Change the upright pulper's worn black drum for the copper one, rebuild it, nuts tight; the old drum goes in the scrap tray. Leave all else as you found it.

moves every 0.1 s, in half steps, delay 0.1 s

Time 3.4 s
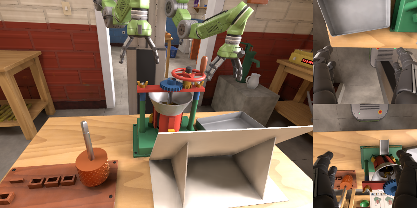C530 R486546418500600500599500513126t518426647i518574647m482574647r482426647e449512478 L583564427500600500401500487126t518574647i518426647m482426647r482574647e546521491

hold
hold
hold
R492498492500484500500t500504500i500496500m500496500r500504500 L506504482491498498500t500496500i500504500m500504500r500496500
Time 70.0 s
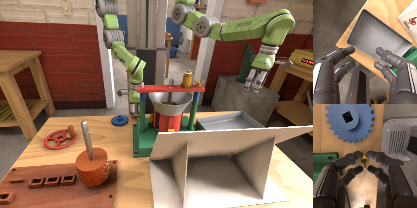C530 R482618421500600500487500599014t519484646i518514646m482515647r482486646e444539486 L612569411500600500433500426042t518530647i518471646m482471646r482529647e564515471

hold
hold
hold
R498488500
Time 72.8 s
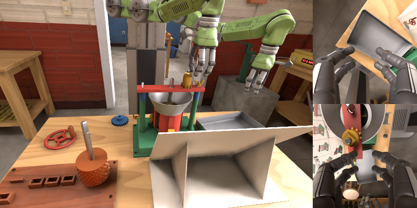C530 R544548393499600501486499599029t519477646i518523646m482523647r482477646e488501446 L612569411500600500433500426042t518530647i518471646m482471646r482529647e564515471

R497502480
hold
hold
hold
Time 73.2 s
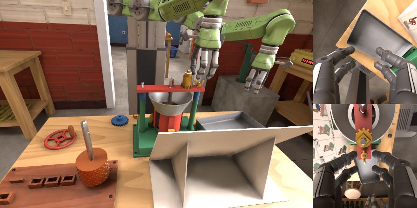C530 R545548389500600500486500599029t519477646i518523646m482523647r482477646e490499442 L612569411500600500433500426042t518530647i518471646m482471646r482529647e564515471

R496498501
hold
R496498499
hold
hold
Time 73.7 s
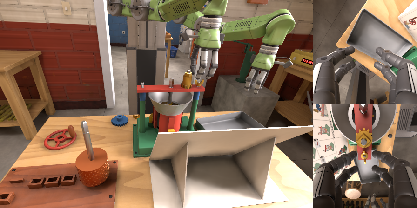C530 R544548389500600500486500599029t519477646i518523646m482523647r482477646e490499442 L612569411500600500433500426042t518530647i518471646m482471646r482529647e564515471

hold
R497508503500492500500
R497520503500484500500
R497526503500488500500
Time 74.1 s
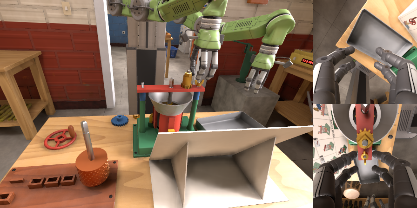C530 R544550389500600500482500598029t519477646i518523646m482523647r482477646e490500442 L612569411500600500433500426042t518530647i518471646m482471646r482529647e564515471

R499524502
R499514502
hold
R497498503
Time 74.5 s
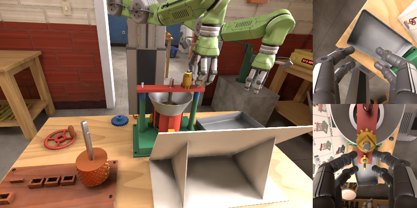C530 R544554388500600500478500598029t519477646i518523646m482523647r482477646e489502442 L612569411500600500433500426042t518530647i518471646m482471646r482529647e564515471

hold
Rt500501500i500498500m500497500r500502500
Rt500504500i500496500m500495500r500504500
hold
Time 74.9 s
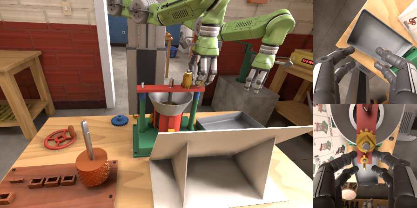C530 R544554389500600500479500598028t519478646i518522646m482522647r482478646e489502442 L612569411500600500433500426042t518530647i518471646m482471646r482529647e564515471

Rt500504500i500496500m500495500r500504500
Rt500504500i500496500m500495500r500504500
Ri500496500m500495500r500504500
Rt500504500i500496500m500495500r500504500
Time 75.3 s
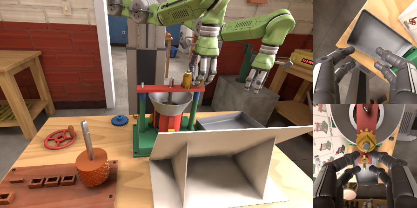C530 R544554389500600500479500598017t519483646i518517646m482516647r482483646e489502442 L612569411500600500433500426042t518530647i518471646m482471646r482529647e564515471

Rt500503501i500496501m500495500r500504501
Rt500504501i500496501m500495500r500504501
Rt500504500i500495500m500495500r500505500
Rt500505500i500494500m500495500r500506500
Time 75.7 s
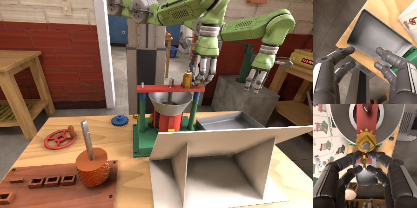C530 R544554389500600500479500598009t519488647i518513647m482510647r482487647e489502442 L612569411500600500433500426042t518530647i518471646m482471646r482529647e564515471

Rt500505500i500494500m500495500r500506500
Rt500505500i500494500m500499500r500501500
Rt500503498i500494497m500494497r500507497
Rt500508496i500487493m500486493r500514493
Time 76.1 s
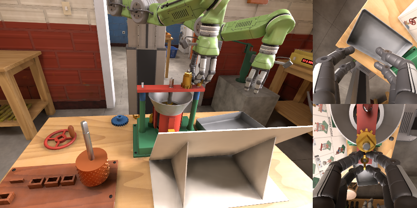C530 R544554389500600500479500598001t519491648i518509648m482508648r482490648e489502442 L612569411500600500433500426042t518530647i518471646m482471646r482529647e564515471

Rt500513493i500480489m500479489r500521489
R499496502
R499488502t500513493
R497480503
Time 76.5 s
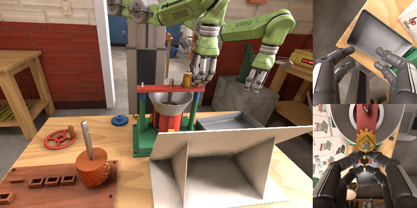C530 R544554389500600500479500598000t519492646i518507646m482507646r482491647e489502442 L612569411500600500433500426042t518530647i518471646m482471646r482529647e564515471

R496472501
R496472501
R499480502t500508496i500487493m500486493r500514493
hold
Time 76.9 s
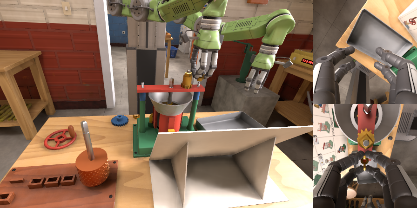C530 R544549389500600500479500598000t519492646i518507646m482507646r482491647e489500442 L612569411500600500433500426042t518530647i518471646m482471646r482529647e564515471

Ri500487494
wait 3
R497498503
hold
hold
R491500525
